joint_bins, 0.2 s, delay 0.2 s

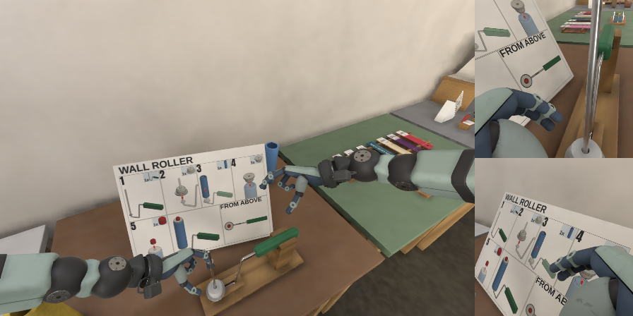R joints 159 47 -2 116 -22 -32 -22, 442 -176 235, -27 68 -68, 90 43 8, 75, tips 13 -4 104, 20 83 105, 5 83 105, -9 34 56. L joints 116 44 36 132 -3 6 -37, 355 21 86, -37 -58 -72, -85 52 2, 49, tips 13 -8 105, 20 -70 105, 5 -70 106, -8 -34 55. Torso joints 682. Base. Head -11 39. Camera 138 -18 626, 76 -15 -63, -20 -98 0

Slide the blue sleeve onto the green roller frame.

119 130 134 102 129 124 141 238 128 128 128 128 128 128 128 128 128 128 128 128 137 136 126 127 130 116 129 155 128 128 128 128 128 128 128 128 128 128 128 128 128 128 128 128 128 128
